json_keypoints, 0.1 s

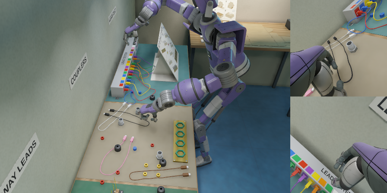R 513 -240 232, 1 -1 -100, 99 -16 1, 23, tips 15 27 125, 24 66 125, 6 66 125, -10 40 66. L 542 339 39, 1 -2 -100, -80 60 -2, 19, tips 17 -23 107, 17 -72 108, 7 -43 75, -10 -40 66. Base. Camera 793 1313 966, -19 -77 -60, -97 24 -1
{"right": {"points": [511.8, -238.4, 352.1, 491.5, -236.2, 231.9, 534.1, -243.1, 232.3], "thumb": [14.5, 27.5, 124.6], "index": [24.0, 65.6, 125.4], "middle": [6.1, 65.7, 125.2], "ring": [-10.0, 40.1, 66.3]}, "left": {"points": [540.5, 341.9, 159.3, 526.6, 351.0, 38.9, 557.9, 327.6, 39.9], "thumb": [17.0, -23.5, 106.6], "index": [16.9, -71.7, 107.9], "middle": [6.5, -43.5, 74.5], "ring": [-9.9, -40.4, 66.3]}, "base": [0.0, 0.0, 0.000]}

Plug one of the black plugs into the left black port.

{"right": {"points": [511.7, -238.5, 351.0, 491.2, -236.4, 230.8, 533.8, -243.3, 231.2], "thumb": [14.7, 27.4, 124.7], "index": [23.7, 64.7, 125.4], "middle": [6.0, 66.3, 125.3], "ring": [-10.0, 40.0, 66.4]}, "left": {"points": [539.6, 341.9, 152.3, 529.9, 348.1, 32.0, 553.1, 330.6, 32.8], "thumb": [17.7, -29.3, 106.9], "index": [17.3, -64.2, 108.0], "middle": [6.3, -43.7, 74.8], "ring": [-9.9, -40.4, 66.4]}, "base": [0.0, -0.1, 0.000]}
